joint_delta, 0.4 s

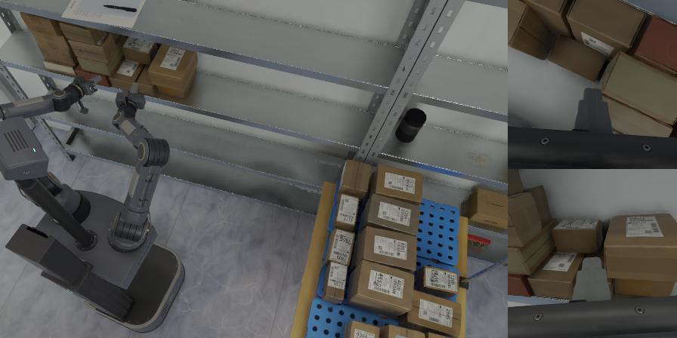R joints -14 36 28 103 37 -42 122, 598 74 1223, 92 35 -16, 35 -94 -3, 0. L joints 66 28 77 114 49 -28 -68, 589 268 1191, 94 -5 -33, -7 93 -36, 0. Torso joints 576. Base. Camera -283 -817 2583, 45 17 -87, 39 -92 2

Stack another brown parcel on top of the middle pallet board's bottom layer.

R578465522531414563551501 L393643541468479296738501 B500500500
